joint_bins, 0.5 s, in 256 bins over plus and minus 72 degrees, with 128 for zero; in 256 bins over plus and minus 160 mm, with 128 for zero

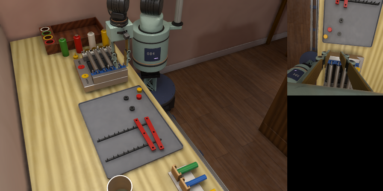R joints 23 21 121 -2 38 -39, 577 -245 187, -1 -2 -100, 29 -96 1, 44. Torso joints 34. Base. Camera 1701 -249 980, -73 8 -68, 11 99 0

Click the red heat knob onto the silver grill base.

113 139 119 128 126 143 64 128 128 128 128
